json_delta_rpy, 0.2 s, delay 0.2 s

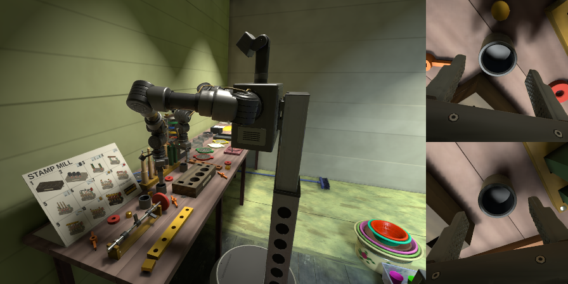R 535 -116 89, 0 0 -100, 94 -33 0, 74. L 510 176 89, 0 0 -100, 65 -76 0, 74. Base. Camera -98 996 591, 34 -89 -29, -93 -36 1

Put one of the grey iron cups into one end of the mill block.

{"right": {"position": {"x": 0.6, "y": 0.1, "z": -19.1}}, "left": {"position": {"x": -0.2, "y": 0.2, "z": -18.9}}}
